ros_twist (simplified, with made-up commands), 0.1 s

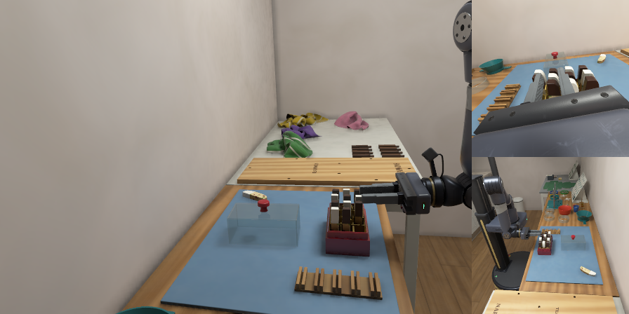R 388 -224 129, 98 17 -4, 18 -97 14, 30. Base. Camera 360 604 463, 37 -89 -27, -93 -36 -8

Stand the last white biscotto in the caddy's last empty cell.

twist: {linear: {x: 0.120, y: -0.071, z: 0.096}, angular: {x: -1.09, y: 0.23, z: 0.52}}
gripper: {position: 0.035}
cmd_vel: {linear: {x: 0.000, y: 0.000}, angular: {z: 0.00}}
